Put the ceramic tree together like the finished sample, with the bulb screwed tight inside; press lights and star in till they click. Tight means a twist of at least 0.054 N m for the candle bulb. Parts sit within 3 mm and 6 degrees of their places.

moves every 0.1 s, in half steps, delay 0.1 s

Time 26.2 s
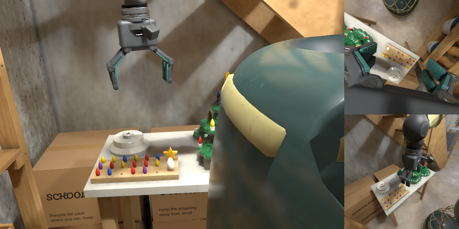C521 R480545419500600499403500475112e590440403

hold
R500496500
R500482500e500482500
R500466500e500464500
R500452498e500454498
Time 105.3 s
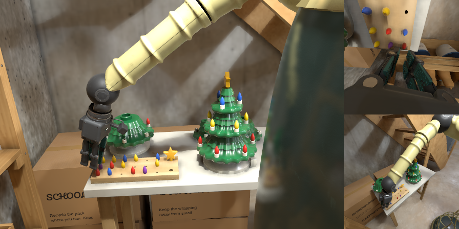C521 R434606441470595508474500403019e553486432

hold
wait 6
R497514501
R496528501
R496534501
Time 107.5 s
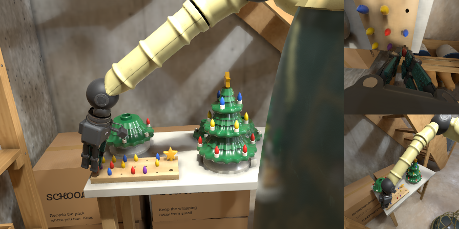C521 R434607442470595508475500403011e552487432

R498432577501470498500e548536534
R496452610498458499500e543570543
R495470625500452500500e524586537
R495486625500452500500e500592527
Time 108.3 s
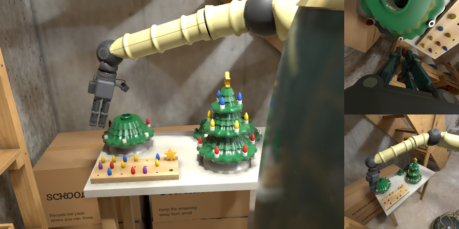C521 R432590479470595492525499403011e559510442

R499516504
R500506500
hold
R498502499
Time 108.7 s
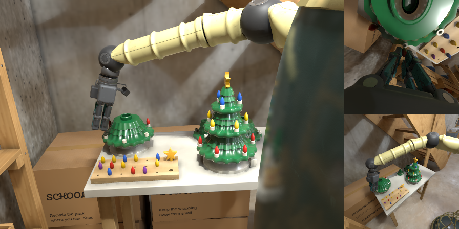C521 R432596482471595491530500405011e558514442

hold
hold
hold
hold
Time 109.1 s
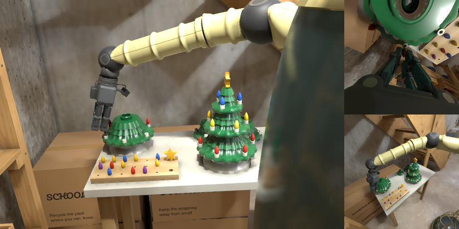C521 R432596482471595491530500405011e558514442

R501502498
R501506498
R501508496
R501510498
R500512500
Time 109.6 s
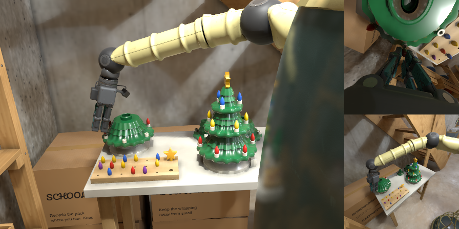C521 R432597482471595491530500405011e558514442

R500512500
R500512500
R501514498
R500516500
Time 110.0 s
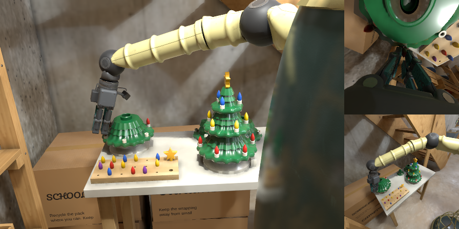C521 R432599482471595491530500405011e557515442

R500518500
hold
hold
hold
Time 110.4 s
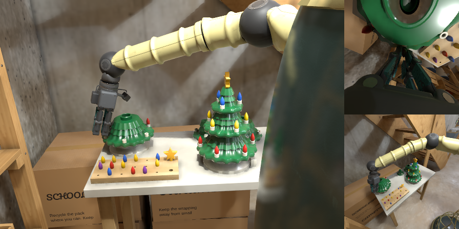C521 R432601482471595491530500405011e557516442

R500504500
R500500500500500500510
R500500500500500500508
R499498497
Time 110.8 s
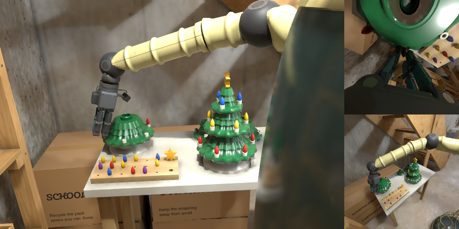C521 R432601482471595491530500405022e557516442

R499498497
R500496500
R500488500
R501472498
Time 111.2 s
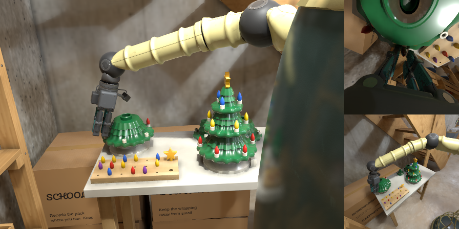C521 R432600482471595491530500405019e557516442

R504454493e512478502
R509442484e522468503
R527454463500502500500e542454507
R545474435e564448510
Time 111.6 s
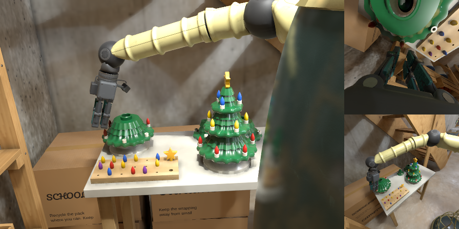C521 R434590479471595491530500404019e560511442

R560494412e576450512
R568510402500502500500e577450508
R568528400e568460505
R566542402498502499500e554470503
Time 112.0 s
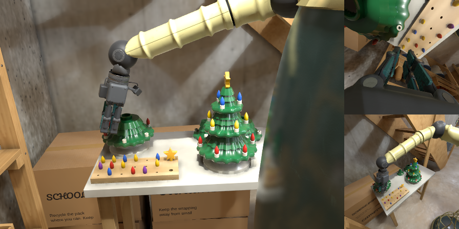C521 R447590461470595493528502404019e575499444

R561552410e541482503
R553554423e528492503
R537552445496500499500e514502502
R521544469e501508503
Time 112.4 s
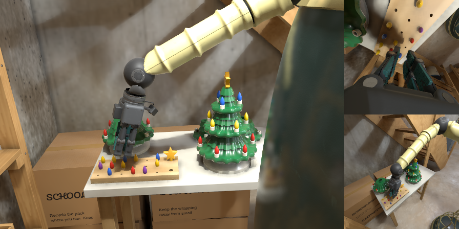C521 R459601442470595493527501404019e585494445

R508528488e497510503
R501514496e499506502
R500506500e497504501
R500504500e497506501
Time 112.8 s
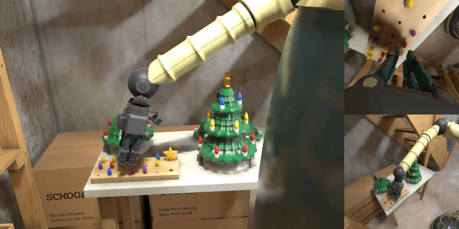C521 R461606440470595492527500404019e585495445

hold
hold
hold
hold
R500500500
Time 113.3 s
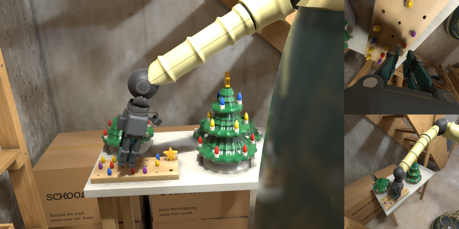C521 R461607440470595491527500404019e585495445

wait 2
Re492484493
Re476458482
Re466442474
Re463440471
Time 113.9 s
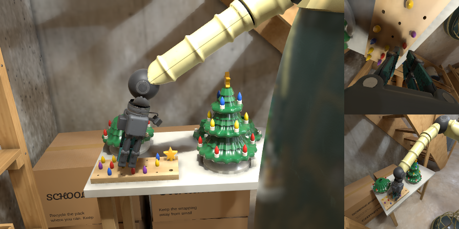C521 R461607440470595491527500404019e583491444

Re462444469
Re462450469
R500498500e466456470
Re479472481
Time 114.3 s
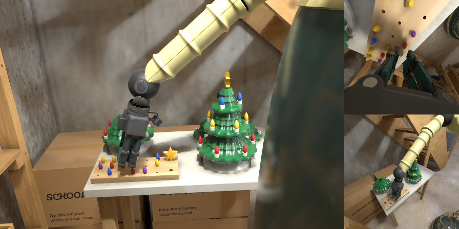C521 R461607440470595491527500404019e574480437

hold
hold
hold
hold
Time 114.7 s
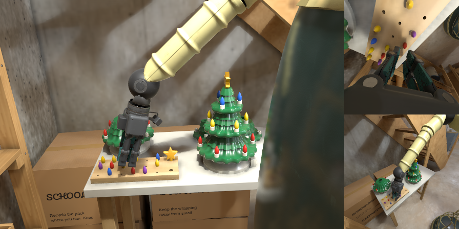C521 R461607440470595491527500404019e572476435

R499512497
R499526497
R501534498
R500530500
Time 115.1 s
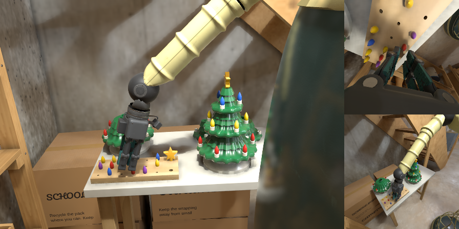C521 R460610440470595491527500404019e570478435

R500520500
R500510500502502501480
hold
R501502498500500500500
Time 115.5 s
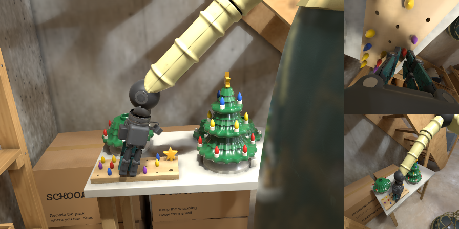C521 R461614440470595492526500403012e568479435

R500502500
R500500500
R500488500
R498472499500498500500
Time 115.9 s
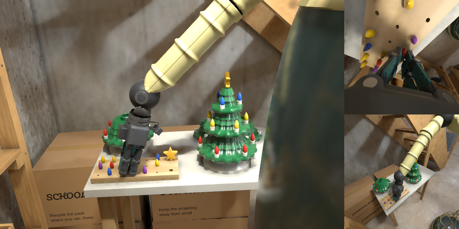C521 R461614440470595492526500404011e568479435

R498450508500490500500e529496507
R493440521500478500500e542514518
R488446544501454498500e545552536
R481458563501432498500
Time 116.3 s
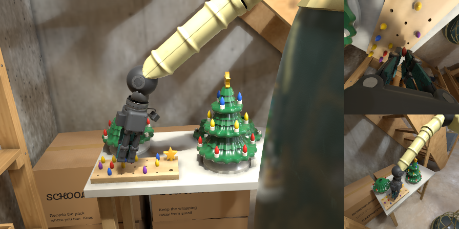C521 R459603443471595489538501408011e574479437

R479462577498422499500
R478462579498418499500
R478464575500420500500
R480472567500426500500
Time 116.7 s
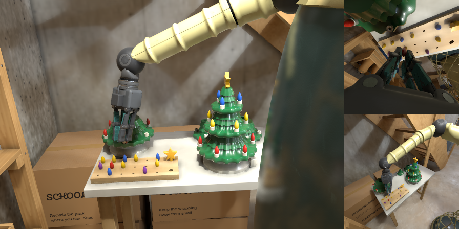C521 R455594459483595474583500444011e576496444

R483488551500442500500e449548496
R490512530503466499500e465538497
R495524515503482499500e475528498
R498516506
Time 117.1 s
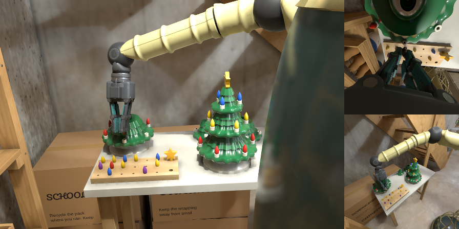C521 R453593469492595470597500476011e566507444

R498510499
hold
R501502498
hold
